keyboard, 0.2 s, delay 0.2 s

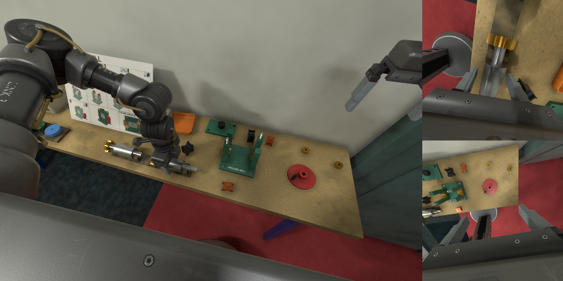R 349 256 264, 0 100 0, 98 0 -21, 110. L -147 587 320, 0 100 0, 28 0 96, 63. Base. Head 12 54. Camera 1483, 0 81 58, 100 0 0

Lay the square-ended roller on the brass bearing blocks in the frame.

L> x40
